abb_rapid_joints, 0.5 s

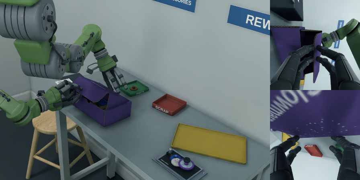R joints -39 28 29 35 106 125 99, 556 30 901, 21 -48 -85, 33 85 -40, 87, tips 18 -51 146, 18 52 146, -18 51 146, -18 -51 147. L joints -70 -34 7 100 56 88 83, 380 78 928, 100 4 4, -4 0 100, 0, tips 18 10 145, 18 -6 147, -18 -6 146, -18 10 144. Torso joints 763. Base. Camera -231 -930 1581, 59 64 -48, 75 -66 5
T_ROB_R: MoveAbsJ [-39.4,28.4,29.0,34.6,105.6,124.6,99.1], vmax, fine, tool0;
T_ROB_R: g_MoveTo 87.0;
T_ROB_R: Set_thumb [18.3,-50.8,146.4];
T_ROB_R: Set_index [18.4,52.2,146.5];
T_ROB_R: Set_middle [-18.4,50.7,146.3];
T_ROB_R: Set_ring [-18.4,-50.6,146.8];
T_ROB_L: MoveAbsJ [-69.7,-34.1,6.7,99.8,56.3,87.9,83.2], vmax, fine, tool0;
T_ROB_L: g_MoveTo 0.1;
T_ROB_L: Set_thumb [18.4,9.9,144.8];
T_ROB_L: Set_index [18.4,-6.2,146.5];
T_ROB_L: Set_middle [-18.4,-6.4,146.1];
T_ROB_L: Set_ring [-18.4,9.9,144.4];
Set_torso [762.8];
Set_base [0.0,0.0,0.0];

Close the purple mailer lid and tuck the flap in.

T_ROB_R: MoveAbsJ [-39.4,28.2,29.2,34.6,105.8,124.6,98.5], vmax, fine, tool0;
T_ROB_R: g_MoveTo 84.2;
T_ROB_R: Set_thumb [18.3,-51.2,146.4];
T_ROB_R: Set_index [18.4,48.6,146.5];
T_ROB_R: Set_middle [-18.4,51.0,146.3];
T_ROB_R: Set_ring [-18.4,-51.0,146.7];
T_ROB_L: MoveAbsJ [-68.9,-34.0,6.7,99.9,56.8,86.8,83.6], vmax, fine, tool0;
T_ROB_L: g_MoveTo 6.2;
T_ROB_L: Set_thumb [18.4,14.5,145.5];
T_ROB_L: Set_index [18.4,-9.1,145.4];
T_ROB_L: Set_middle [-18.4,-9.1,145.0];
T_ROB_L: Set_ring [-18.4,14.9,145.2];
